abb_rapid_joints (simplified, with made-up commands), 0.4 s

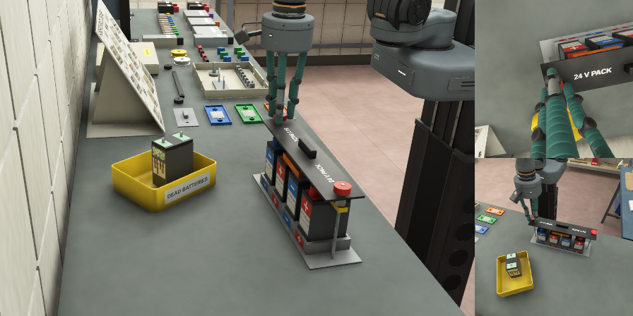R joints -36 18 18 125 -11 43 152, 462 185 152, 0 0 -100, -58 82 0, 27. Torso joints 852. Camera 779 1178 561, -20 -87 -45, -98 21 4
MoveAbsJ [-36.2,17.9,17.8,125.2,-10.8,42.9,151.7], v10, fine, tool0;
g_MoveTo 27.4;
Set_torso [852.2];

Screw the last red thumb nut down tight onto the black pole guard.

MoveAbsJ [-30.0,8.4,17.1,126.4,-10.6,42.2,113.2], v100, fine, tool0;
g_MoveTo 35.6;
